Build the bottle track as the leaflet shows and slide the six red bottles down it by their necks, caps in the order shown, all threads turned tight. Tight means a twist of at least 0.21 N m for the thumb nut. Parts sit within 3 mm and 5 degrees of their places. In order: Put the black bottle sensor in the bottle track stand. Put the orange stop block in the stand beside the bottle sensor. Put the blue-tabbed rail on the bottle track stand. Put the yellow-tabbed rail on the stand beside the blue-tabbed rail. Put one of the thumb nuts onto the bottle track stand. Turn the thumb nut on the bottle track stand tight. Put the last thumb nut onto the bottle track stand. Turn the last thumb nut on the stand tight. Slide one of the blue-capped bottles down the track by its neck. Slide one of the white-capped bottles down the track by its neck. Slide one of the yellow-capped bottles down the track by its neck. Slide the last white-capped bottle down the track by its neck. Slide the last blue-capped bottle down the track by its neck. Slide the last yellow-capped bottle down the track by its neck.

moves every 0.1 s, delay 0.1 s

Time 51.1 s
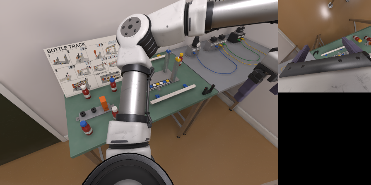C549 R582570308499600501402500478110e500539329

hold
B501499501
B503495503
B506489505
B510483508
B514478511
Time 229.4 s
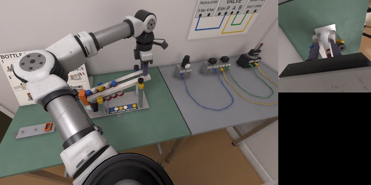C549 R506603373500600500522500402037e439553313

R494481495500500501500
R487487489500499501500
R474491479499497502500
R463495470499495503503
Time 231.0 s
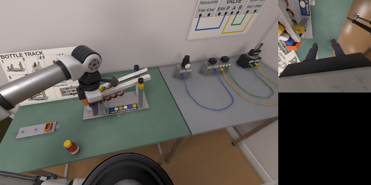C549 R450614321482598489553500415049e410553252

R459523458497493503500
R461520460497494503500
R469515468498496503500
R478510477499497502500
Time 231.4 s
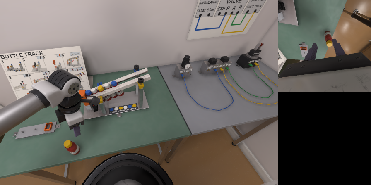C549 R433623303479596484561500421052e411557230

R489505488
R496501496
hold
hold
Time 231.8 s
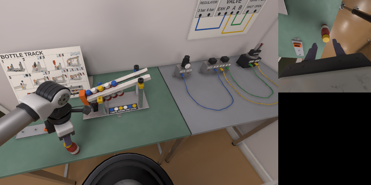C549 R427626297478596482563500422052e413558222

R500506498
R499513496499500500500
R498518495
R498518495
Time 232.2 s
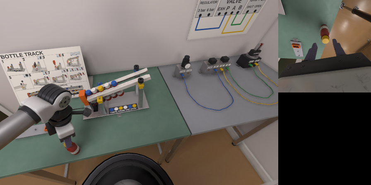C549 R427629296478596482563500422052e413559222

R497516496
R497513497
hold
R500503499
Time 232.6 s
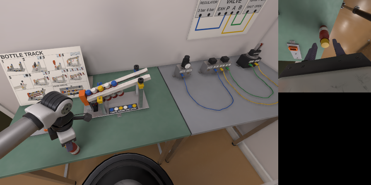C549 R426635294478596482563499422052e412562221

R500500500
R500500500500500501465
hold
R500500500500500500500
hold
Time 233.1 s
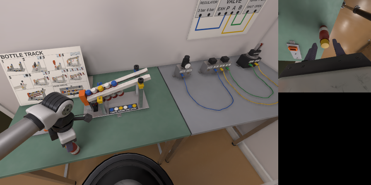C549 R426636294477596482563500422052e412562221

hold
hold
hold
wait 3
R503492502
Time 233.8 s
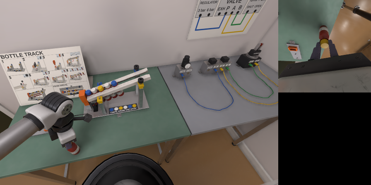C549 R426636294478596482563500422026e412563221

R508484505501501500500e500496504
R519482511501502499500
R531485517501504498500
R544486524501505497500
